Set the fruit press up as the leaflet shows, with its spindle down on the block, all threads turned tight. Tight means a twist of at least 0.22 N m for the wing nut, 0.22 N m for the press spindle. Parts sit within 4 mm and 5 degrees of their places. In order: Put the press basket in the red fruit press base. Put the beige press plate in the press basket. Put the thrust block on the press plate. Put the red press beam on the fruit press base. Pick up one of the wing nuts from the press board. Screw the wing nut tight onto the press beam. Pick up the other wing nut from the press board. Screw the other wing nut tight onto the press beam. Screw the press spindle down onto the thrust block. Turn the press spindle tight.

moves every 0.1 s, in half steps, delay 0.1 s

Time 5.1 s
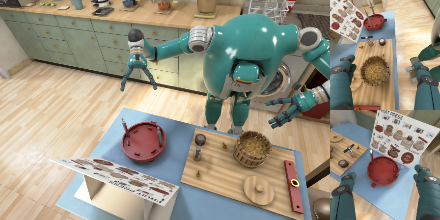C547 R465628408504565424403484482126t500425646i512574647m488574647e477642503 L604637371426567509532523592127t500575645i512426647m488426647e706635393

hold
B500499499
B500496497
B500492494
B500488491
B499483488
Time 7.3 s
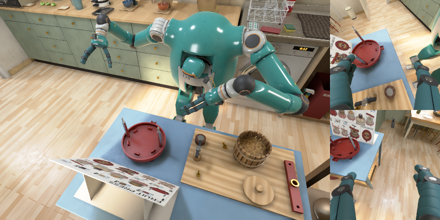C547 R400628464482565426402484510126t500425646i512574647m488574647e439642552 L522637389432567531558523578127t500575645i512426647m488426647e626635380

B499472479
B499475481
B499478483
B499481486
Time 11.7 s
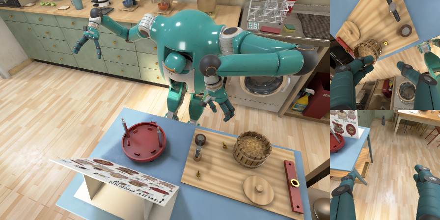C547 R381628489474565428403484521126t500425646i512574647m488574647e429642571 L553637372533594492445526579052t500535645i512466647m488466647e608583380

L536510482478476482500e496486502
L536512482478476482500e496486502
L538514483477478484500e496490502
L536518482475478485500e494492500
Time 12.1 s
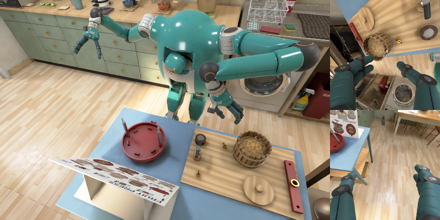C547 R381628489474565428403484521126t500425646i512574647m488574647e429642571 L562640367549586484435547560052t500535645i512466647m488466647e608579381

L536526482475478485500e493490499
L536528482475480485500e489492498
L533534485477482487500e488500495
L529542486478484488500e484506491
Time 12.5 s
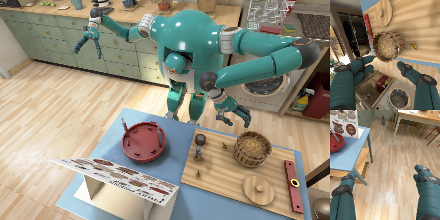C547 R381628489474565428403484521126t500425646i512574647m488574647e429642571 L570644364559578479433562541052t500535645i512466647m488466647e606577381

L524550489483488492500e480508489
L515550492487492493500e481514488
L510544495493496496500e485518489
L504534498
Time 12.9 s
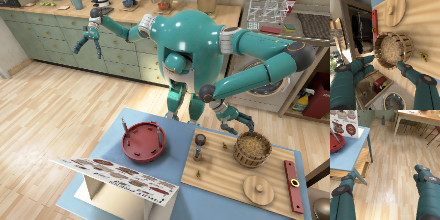C547 R381628489474565428403484521126t500425646i512574647m488574647e429642571 L575655361567570475435572525052t500535645i512466647m488466647e601580378

L503520500
L500506500499500501500
hold
hold
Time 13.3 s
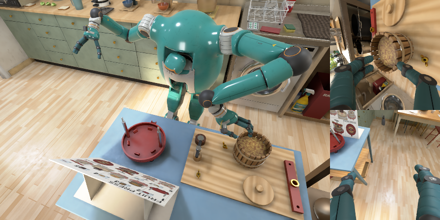C547 R381628489474565428403484521126t500425646i512574647m488574647e429642571 L576659361567569475435572524052t500535645i512466647m488466647e601582377

hold
L494514500t500495500i500505500m500505500
L490528502
L492540503501500499500i500505500m500505500
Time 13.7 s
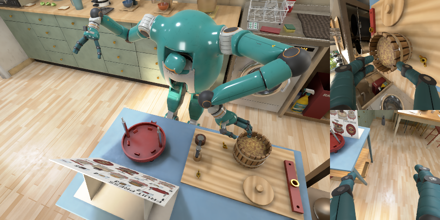C547 R381628489474565428403484521126t500425646i512574647m488574647e429642571 L575662361567569475435572524046t500532645i512470647m488470647e599583376

L496546502t500495500i500504500m500504500
L500544500
L500536500t500489497i500509498m500509498
L500528500t500498500i500502500m500502500
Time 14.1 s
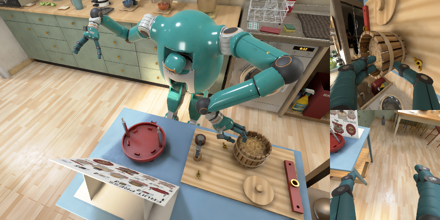C547 R381628489474565428403484521126t500425646i512574647m488574647e429642571 L574671361568569475435572525034t500526645i512475646m488475646e596589374

L500520500t500502501i500499501m500499501
L501510501i500497501m500497501
hold
L500500500
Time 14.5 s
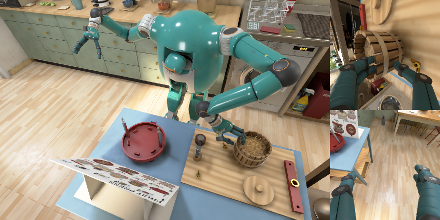C547 R381628489474565428403484521126t500425646i512574647m488574647e429642571 L574674361568569475435572525036t500527645i512474647m488475647e595590374

hold
Lt500496500i500505500m500505500
Lt500495500
Lt500495500i500505500m500505500
Lt500495500i500505500m500505500
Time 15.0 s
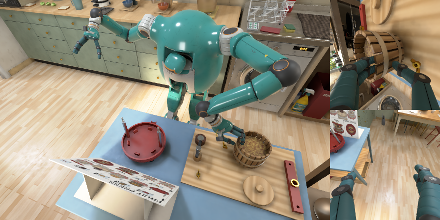C547 R381628489474565428403484521126t500425646i512574647m488574647e429642571 L574674361568569475435572525029t500523646i512478647m488478647e595590374

Lt500495500i500505500m500505500
Lt500495500i500505500m500505500
Lt500495500i500505500m500505500
Lt500500499i500505500m500505500
